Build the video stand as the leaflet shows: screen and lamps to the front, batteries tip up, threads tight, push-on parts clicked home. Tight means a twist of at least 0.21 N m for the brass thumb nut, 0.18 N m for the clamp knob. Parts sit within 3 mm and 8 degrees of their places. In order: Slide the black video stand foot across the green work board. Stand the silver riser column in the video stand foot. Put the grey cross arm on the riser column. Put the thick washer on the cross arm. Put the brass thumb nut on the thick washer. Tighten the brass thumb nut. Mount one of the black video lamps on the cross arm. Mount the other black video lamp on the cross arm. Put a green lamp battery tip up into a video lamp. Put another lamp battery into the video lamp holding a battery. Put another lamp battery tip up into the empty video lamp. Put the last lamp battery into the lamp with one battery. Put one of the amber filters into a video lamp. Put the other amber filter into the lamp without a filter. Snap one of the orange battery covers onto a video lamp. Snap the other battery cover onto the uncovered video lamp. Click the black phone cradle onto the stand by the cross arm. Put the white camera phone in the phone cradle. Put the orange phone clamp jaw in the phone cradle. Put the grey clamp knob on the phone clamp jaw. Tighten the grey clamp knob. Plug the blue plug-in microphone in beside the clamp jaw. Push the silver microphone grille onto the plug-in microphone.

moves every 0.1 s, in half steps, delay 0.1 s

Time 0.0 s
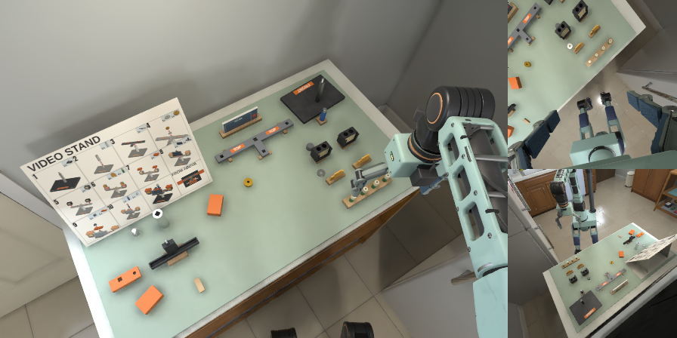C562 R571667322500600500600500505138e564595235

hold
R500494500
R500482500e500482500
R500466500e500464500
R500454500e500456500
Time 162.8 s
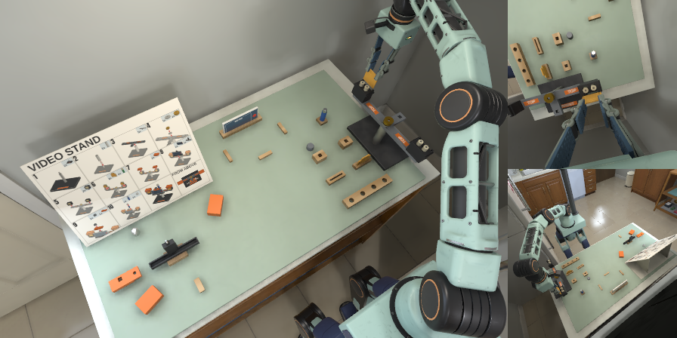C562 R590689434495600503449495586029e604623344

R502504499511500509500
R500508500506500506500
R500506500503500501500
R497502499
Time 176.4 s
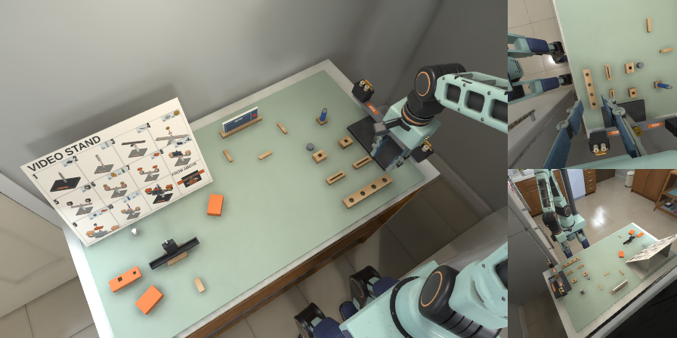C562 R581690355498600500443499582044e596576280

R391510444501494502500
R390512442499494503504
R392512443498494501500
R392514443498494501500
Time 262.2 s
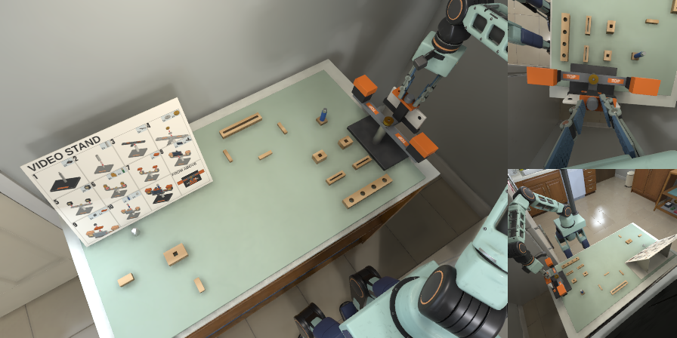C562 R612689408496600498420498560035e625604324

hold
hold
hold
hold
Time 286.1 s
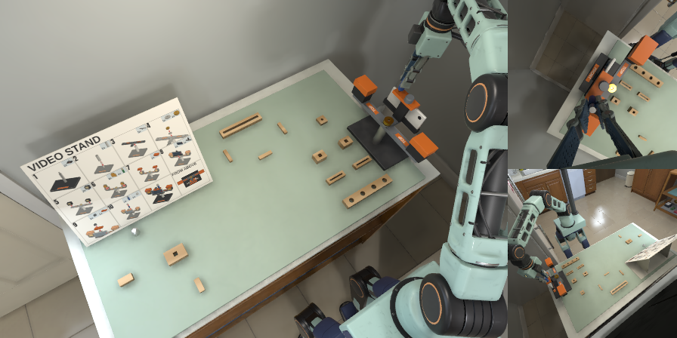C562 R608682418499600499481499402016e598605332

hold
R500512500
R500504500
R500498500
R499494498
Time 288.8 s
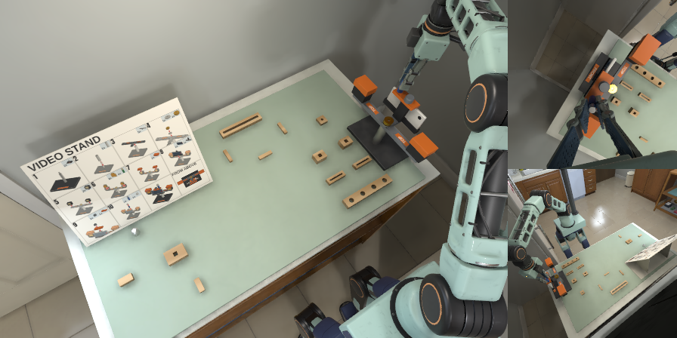C562 R608684418499600499481499402016e598605332

R499500498
R499496498
hold
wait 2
R499496498500500500511
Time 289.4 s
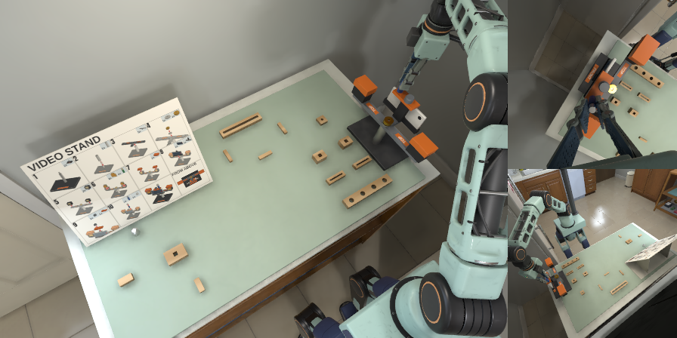C562 R608684418499600498481498402016e598605332

hold
hold
hold
hold
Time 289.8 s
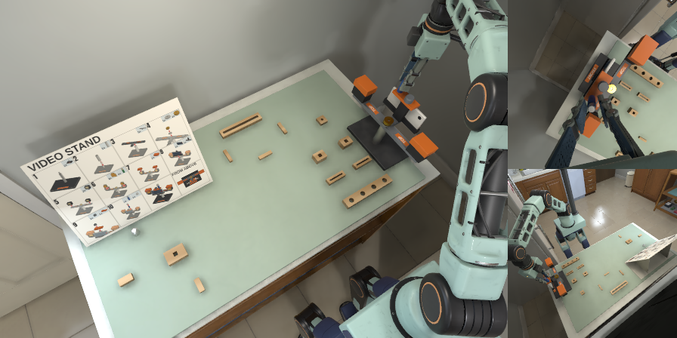C562 R608684418499600499481498402027e598605332

hold
R500484500
R500466500
R497450497500498500500
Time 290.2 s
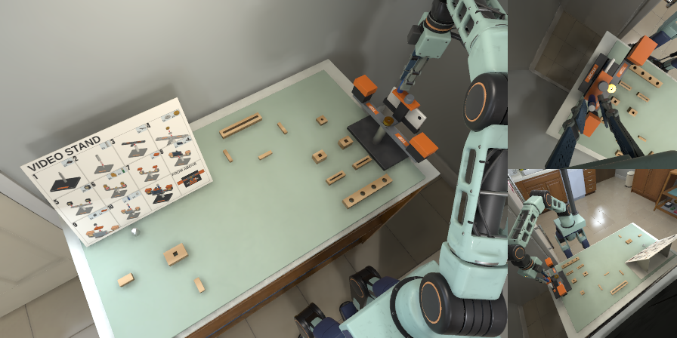C562 R608681418499600498481498402027e598605332

R487444493500496500500
R455454476501484502500
R421468460503474503500
R399486450505466503500
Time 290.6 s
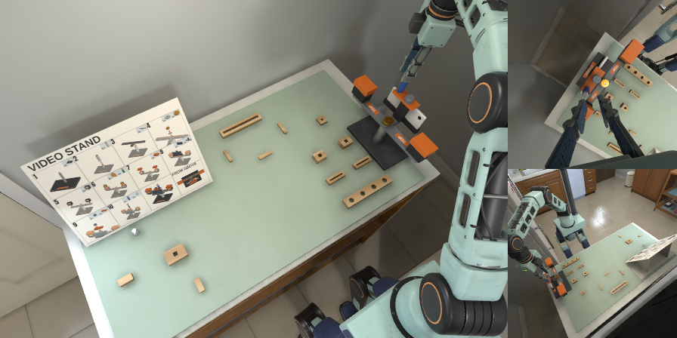C562 R601671414498600499489499401027e596601329

R394498447504464501500
R391508444505462503500e477458440
R388512443507462502503e482464443
R393514445507464502500
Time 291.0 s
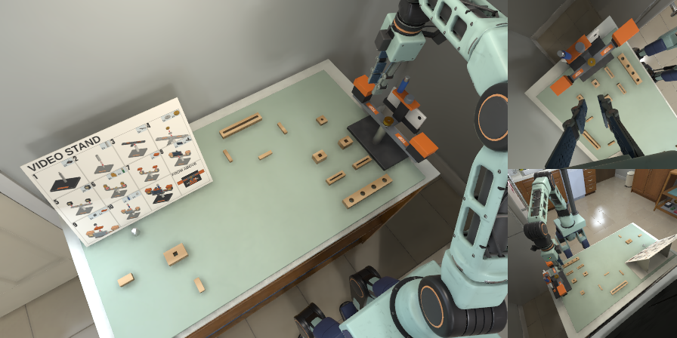C562 R575671401496600504520505402028e589588312

R389518444505464503503
R391520446504464501500
R394520447506464500500
R391522446507462502500
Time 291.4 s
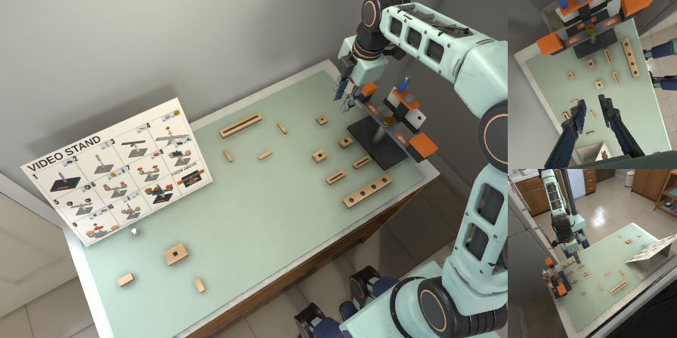C562 R554675390495600507544509410031e585585305

R396522446506464500503
R396524446506466500500
R389526444506464500500
R391526446508464500500
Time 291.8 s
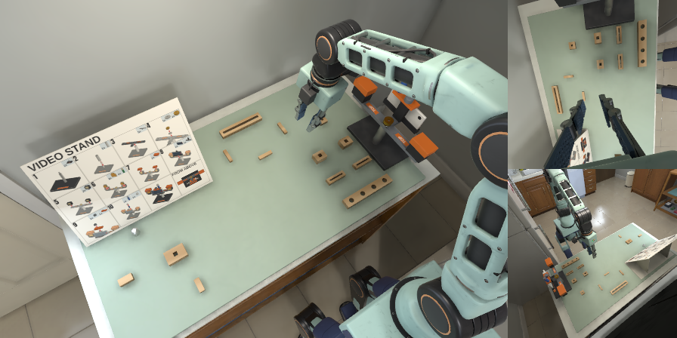C562 R530681378493599511566513426034e580583300

R394528447508464500500
R393530445508464500500
R396530446508466500504
R393532445508464498500e462516512
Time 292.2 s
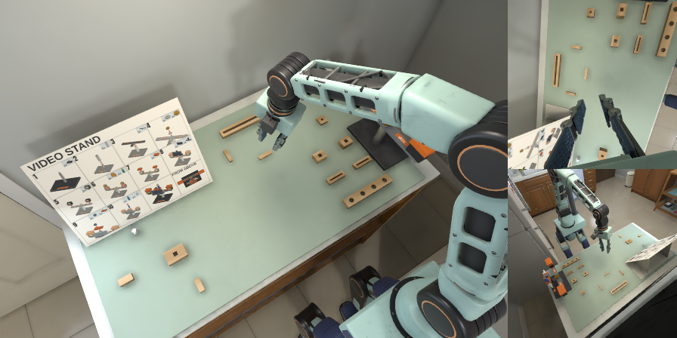C562 R504688365490598515586516451035e570585299

R394530447508464498504
R394532447508466498500
R393534445510466497500
R396534446510466497500
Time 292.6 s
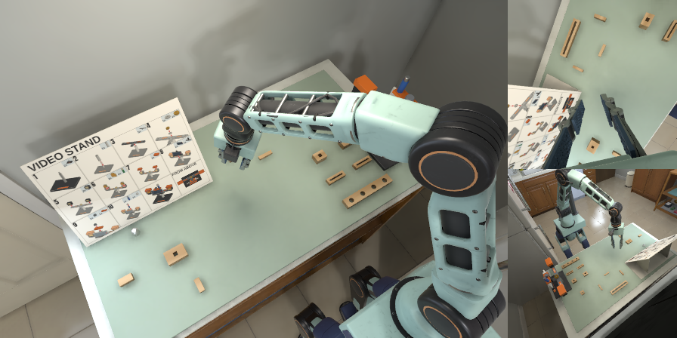C562 R483694354489598518595515473039e562589301

R396536446510464497500
R396538446510464497500
R398538448510466497503
R395540445510466497500
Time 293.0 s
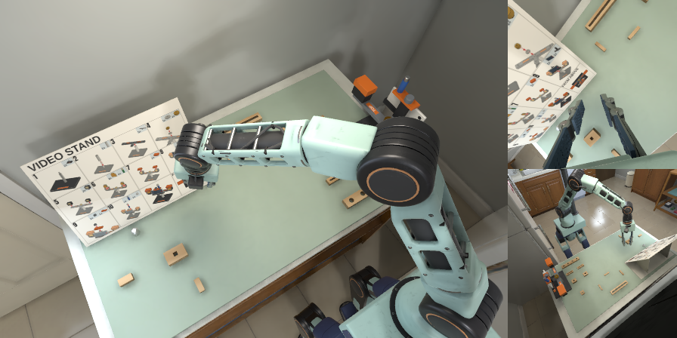C562 R460702342487597521599513501039e547597302

R396542446510466497500
R396544448510466497500
R399546450511468496500e428574485
R399552450511468496500
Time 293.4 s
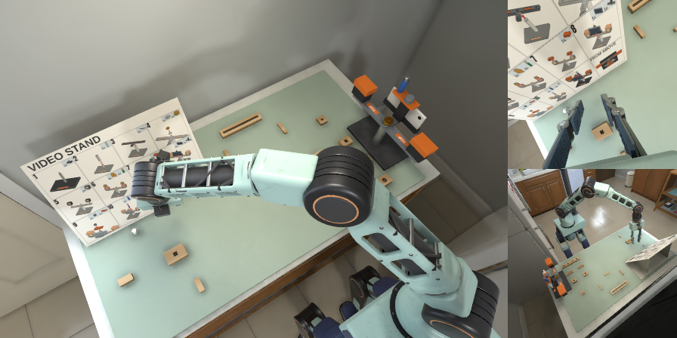C562 R437711331485596525596508527042e530610299

R404554452511468496500
R414556458510472497500
R431556465508478498500
R454550479506484498500
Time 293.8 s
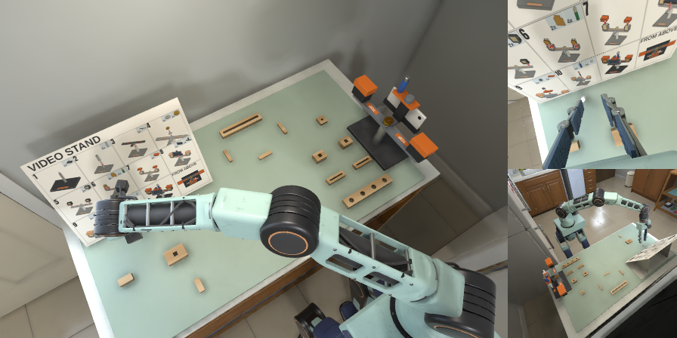C562 R417723320484595528588501547042e515631293

R476536491503492501500
R491518499501496502500
hold
hold
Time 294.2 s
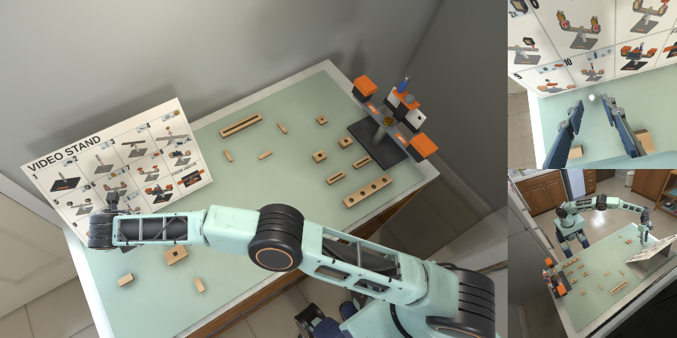C562 R412730318483594529585500553042e510642289

hold
hold
R497510505
R494522508
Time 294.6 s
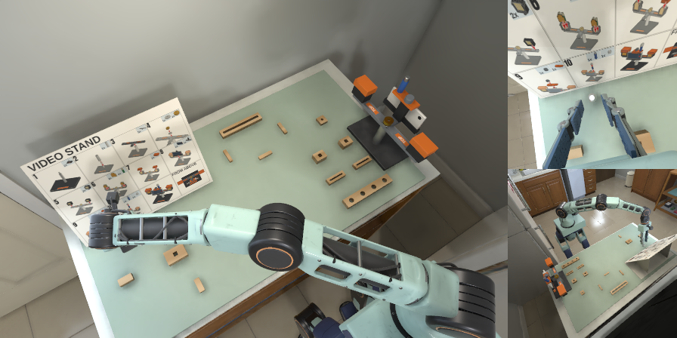C562 R412730318482594529585500553042e510642290

R493530511
R493530511
R493528511
R494522508
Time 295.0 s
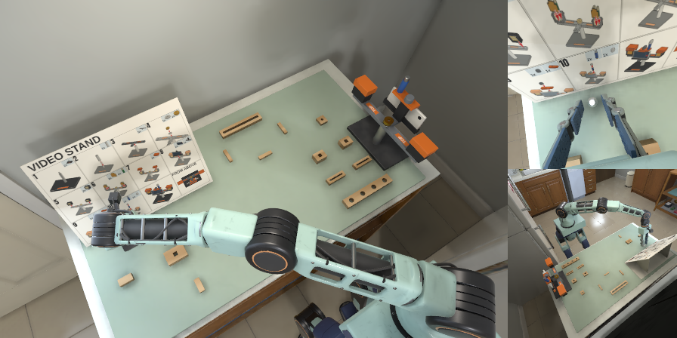C562 R411737321482594528585500553042e508651290

R497512503
R500504500
hold
hold
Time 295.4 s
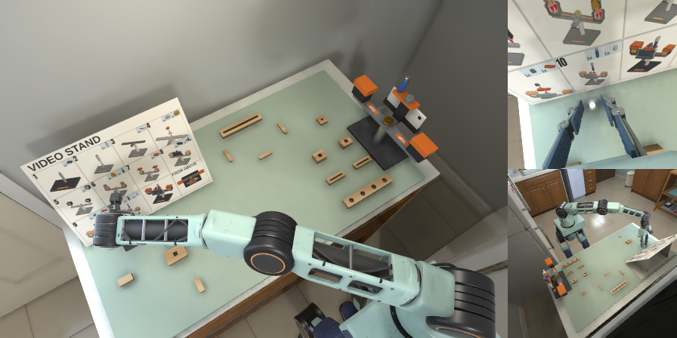C562 R410739321482594529585500553042e508652290

hold
R500500500500500500460
R500500500500500500460
R500500500500500500460
R500500500500500500466
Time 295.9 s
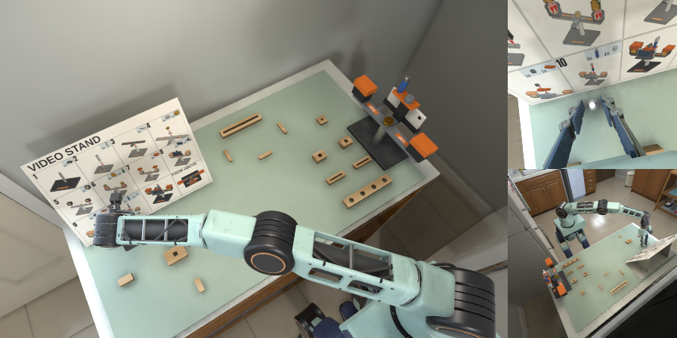C562 R410739321482594529585500553033e508652290

hold
hold
hold
hold
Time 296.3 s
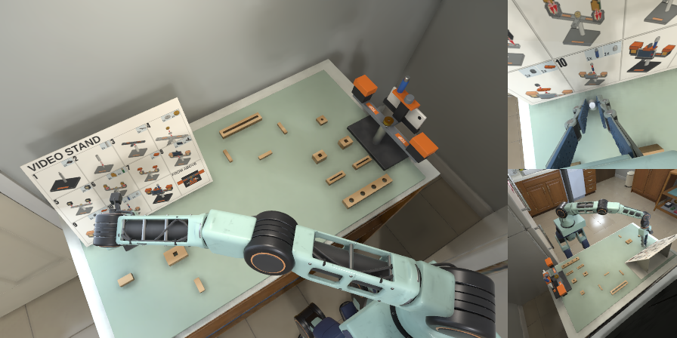C562 R410739321482594529585500553022e508652290

R503484501
R512466505
R535448518
R562438531
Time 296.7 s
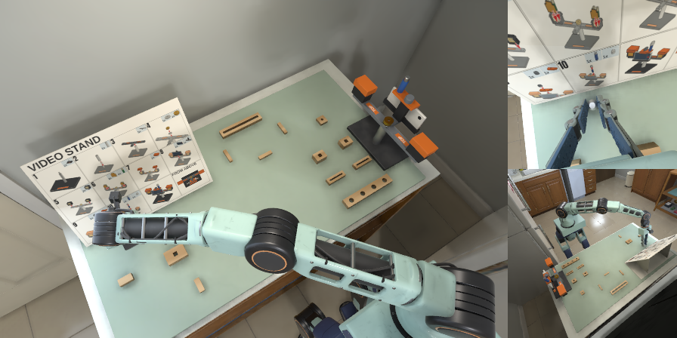C562 R411735322482594529585500553022e509648290

R583434539
R596436546e571388541
R600444546e576404537
R603448550
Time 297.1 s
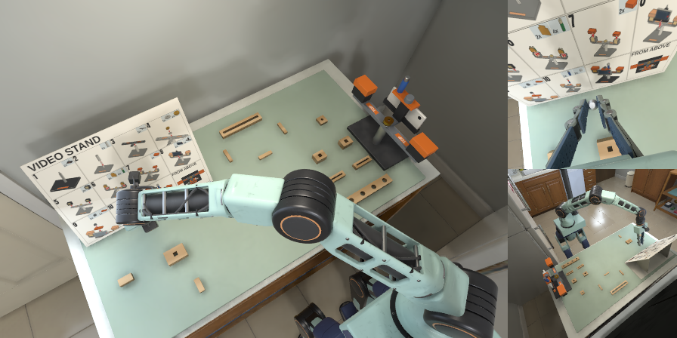C562 R428722330481594529585501553022e521622298

R606448551
R604450552
R603454550
R606456551
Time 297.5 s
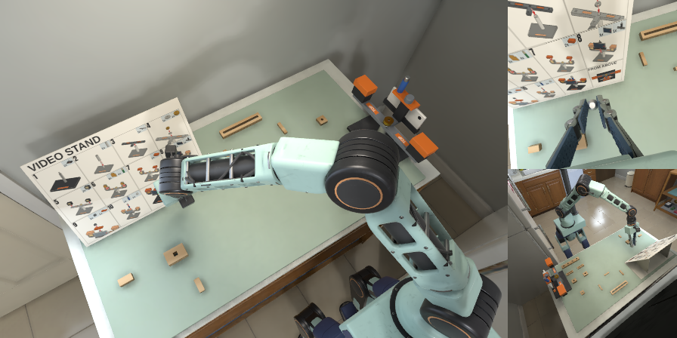C562 R454709342481594529585501553022e544600303

R606456553
R604458552
R606460553
R606462553e579466497
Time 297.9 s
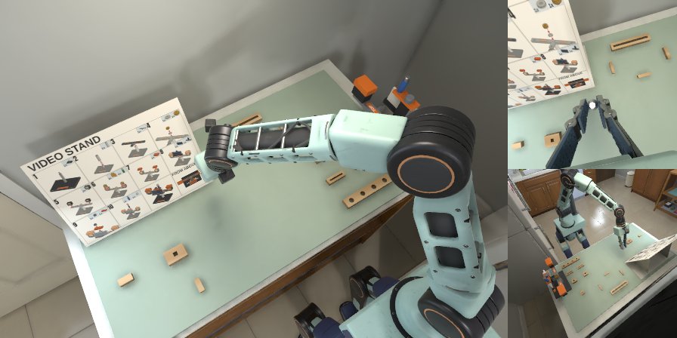C562 R477699354481594529585501553022e562589302

R609462554
R604462554
R606462553
R608464552
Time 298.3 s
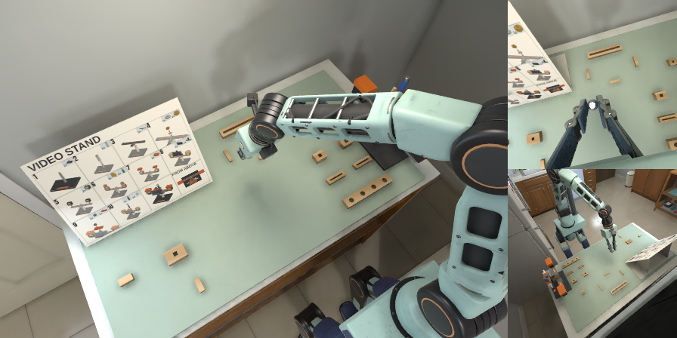C562 R501691365481594529585501553022e578583298

R611464554
R609464554
R606466553
R611468554
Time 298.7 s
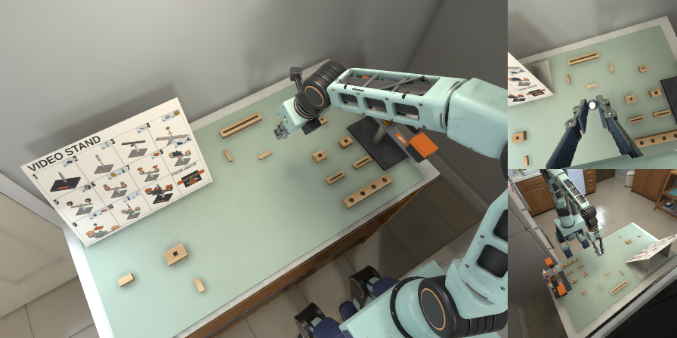C562 R525683377481594529585501553022e588580294

R611468554498500501500
R608470552
R609472554
R609474554e533504513
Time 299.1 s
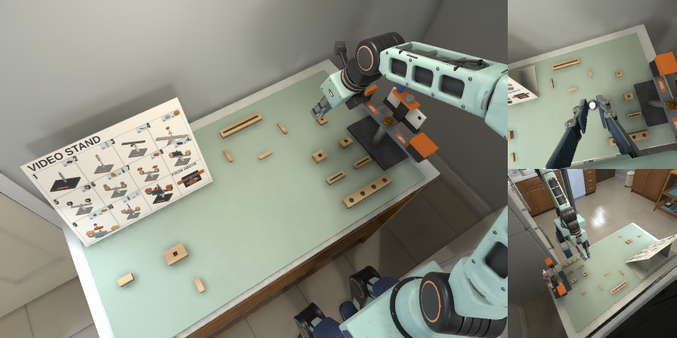C562 R546677387481594528585502553022e593579293

R611474556e536508520
R613476553e534510523
R611478554e534514529
R611482556e538518534
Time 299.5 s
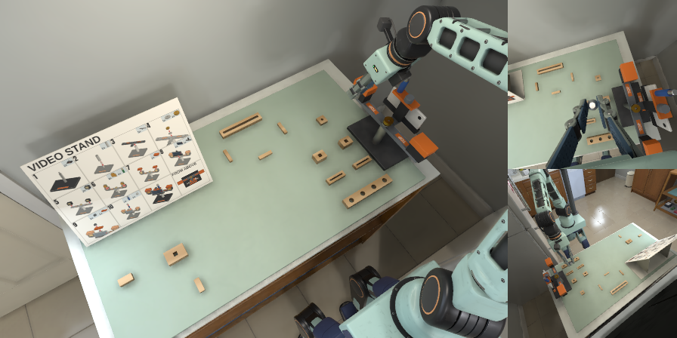C562 R570671399480594528585502553022e600581297

R613486555
R608492552
R601502550
R587516544
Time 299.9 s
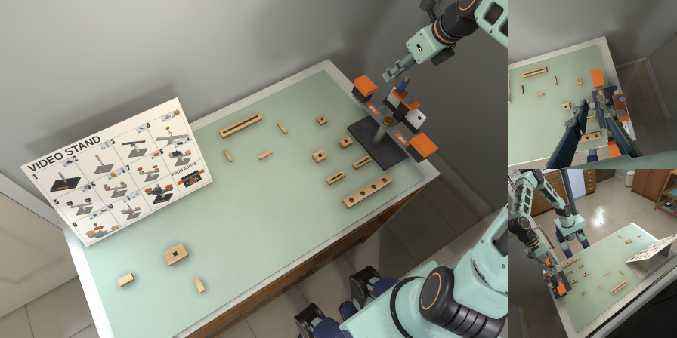C562 R595667411480594527585502553022e609586305

R557526528
R524528511
R507518502
hold
